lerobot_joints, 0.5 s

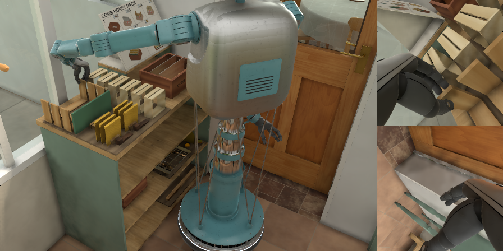R joints 31 13 -121 45 -110 76 -68, 60 -292 609, -85 -6 -52, 23 -93 -27, 96, tips 15 -12 123, 21 106 124, 4 106 125. L joints 63 65 -79 38 136 -64 -102, 464 576 921, 10 8 -99, -59 81 0, 20, tips 15 -29 125, 24 -64 126, 7 -64 126. Torso joints 387. Base. Camera -1209 752 1822, 74 -33 -58, -39 -92 3
{"right_j1.pos": 30.6, "right_j2.pos": 13.0, "right_j3.pos": -121.4, "right_j4.pos": 44.7, "right_j5.pos": -110.2, "right_j6.pos": 75.9, "right_j7.pos": -68.3, "right_grip.pos": 100, "right_thumb_x.pos": 15.0, "right_thumb_y.pos": -12.0, "right_thumb_z.pos": 123.1, "right_index_x.pos": 21.2, "right_index_y.pos": 105.7, "right_index_z.pos": 124.2, "right_middle_x.pos": 4.1, "right_middle_y.pos": 106.3, "right_middle_z.pos": 125.3, "left_j1.pos": 62.9, "left_j2.pos": 64.9, "left_j3.pos": -78.6, "left_j4.pos": 38.3, "left_j5.pos": 136.1, "left_j6.pos": -63.6, "left_j7.pos": -102.0, "left_grip.pos": 21, "left_thumb_x.pos": 14.8, "left_thumb_y.pos": -29.1, "left_thumb_z.pos": 125.0, "left_index_x.pos": 24.1, "left_index_y.pos": -63.9, "left_index_z.pos": 125.7, "left_middle_x.pos": 6.6, "left_middle_y.pos": -64.0, "left_middle_z.pos": 125.5, "t1.pos": 386.9, "forward.pos": 0.0, "left.pos": 0.0, "turn_left.pos": 0.0}

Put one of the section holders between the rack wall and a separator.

{"right_j1.pos": 30.6, "right_j2.pos": 13.0, "right_j3.pos": -121.4, "right_j4.pos": 44.7, "right_j5.pos": -110.2, "right_j6.pos": 75.9, "right_j7.pos": -68.3, "right_grip.pos": 100, "right_thumb_x.pos": 15.0, "right_thumb_y.pos": -12.0, "right_thumb_z.pos": 123.1, "right_index_x.pos": 21.2, "right_index_y.pos": 105.6, "right_index_z.pos": 124.3, "right_middle_x.pos": 4.0, "right_middle_y.pos": 106.3, "right_middle_z.pos": 125.3, "left_j1.pos": 62.7, "left_j2.pos": 64.7, "left_j3.pos": -78.5, "left_j4.pos": 38.0, "left_j5.pos": 136.2, "left_j6.pos": -63.5, "left_j7.pos": -102.3, "left_grip.pos": 6, "left_thumb_x.pos": 14.8, "left_thumb_y.pos": -37.1, "left_thumb_z.pos": 125.0, "left_index_x.pos": 24.1, "left_index_y.pos": -57.9, "left_index_z.pos": 125.7, "left_middle_x.pos": 6.6, "left_middle_y.pos": -58.0, "left_middle_z.pos": 125.5, "t1.pos": 386.9, "forward.pos": 0.0, "left.pos": 0.1, "turn_left.pos": 0.0}
